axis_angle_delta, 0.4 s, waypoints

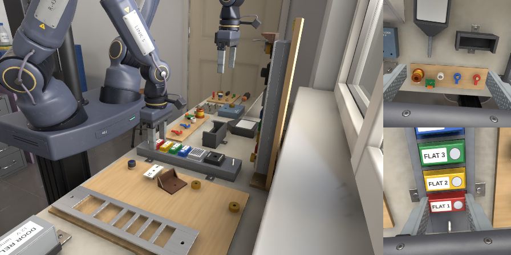R 336 -16 794, 0 0 -100, -1 -100 0, 47. L 461 245 1003, 0 0 -100, 0 -100 0, 110. Base. Camera 721 -601 1149, -38 83 -40, 90 43 3

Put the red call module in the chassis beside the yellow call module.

right position: 0.0 0.0 0.0; rotation: -0.27 0.82 -0.51 0.1; gripper: 6.2
left position: 0.0 0.0 0.0; rotation: 1.00 0.03 -0.04 0.1
